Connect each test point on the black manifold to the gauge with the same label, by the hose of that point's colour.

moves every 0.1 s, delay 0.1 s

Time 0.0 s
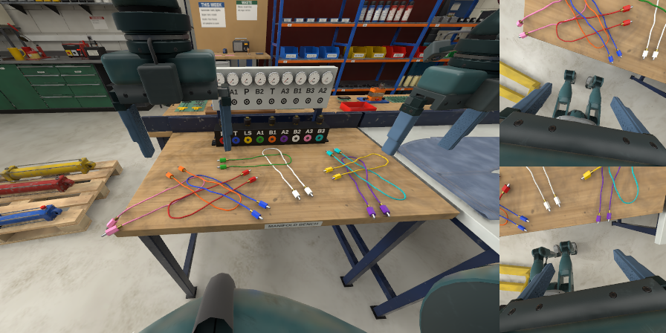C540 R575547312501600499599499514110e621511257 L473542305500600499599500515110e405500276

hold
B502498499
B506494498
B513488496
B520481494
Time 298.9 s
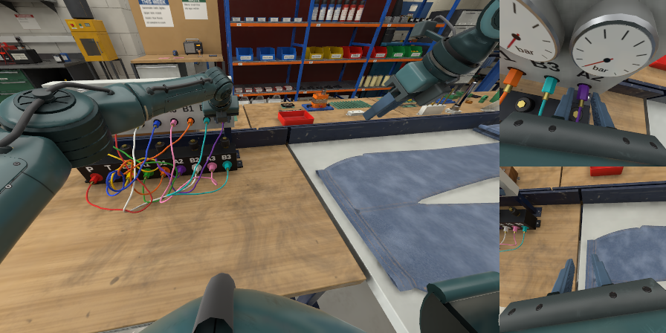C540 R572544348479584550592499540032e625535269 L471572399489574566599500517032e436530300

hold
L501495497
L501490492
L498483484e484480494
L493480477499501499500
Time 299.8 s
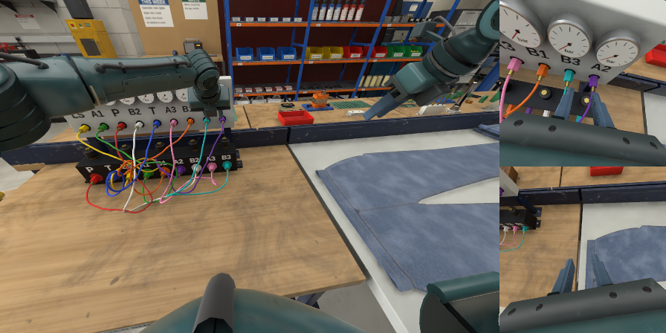C540 R572545348479584550592499540032e625535269 L464562387491575565599500514032e419519294

L452491458497505500500e443492466
L452491458497505500500e447496462
L452491458496505500500e450501459
L452490458496505500500e454504457
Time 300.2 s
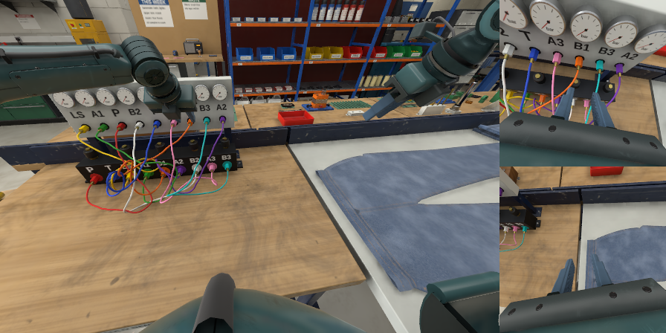C540 R572544348479584550592499540032e625535269 L443557367496577563600500506032e391516276

L452490459497504500500e458507455
L452490459497504500500e462510453
L452491458497505500500e466513451
L452490458497505500500
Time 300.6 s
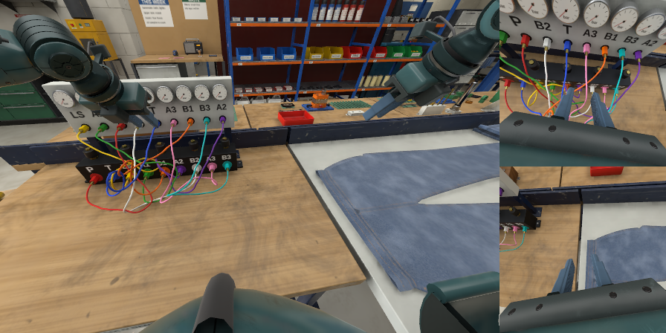C540 R572544348479584550592499540032e625535269 L423553350500580560600500500032e374520257

L452490459497505501500
L452490459497504501500
L453491460497504501500
L457492463497504500500
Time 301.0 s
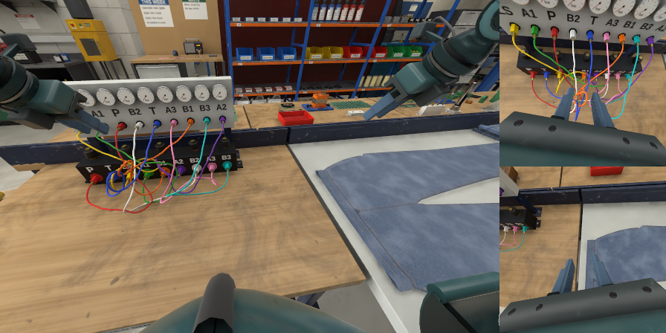C540 R572545348479584550592499540032e625535269 L404549333504582557600500493032e365529237

L467493472497503500500
L477495482498502501500
L488498492
hold
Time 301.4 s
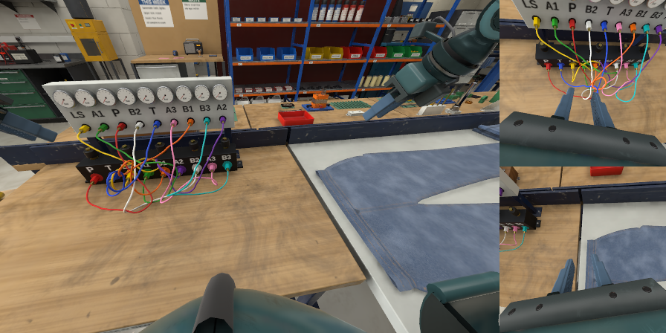C540 R572545348479584550592499540032e625535269 L392546323506584554599500489032e364533230

hold
L500500500
hold
hold
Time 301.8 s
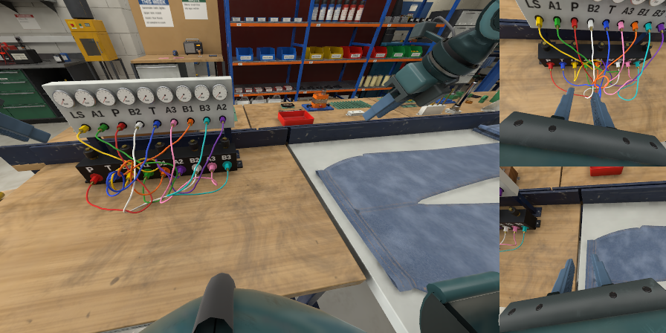C540 R572545348479584550592499540032e625535269 L391546322506584554599500489032e364533229

hold
hold
hold
hold
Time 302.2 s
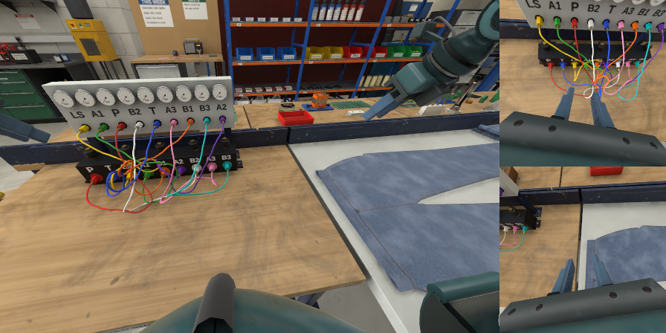C540 R572545348479584550592499540032e625535269 L391546322506584554599500489032e364533229

done
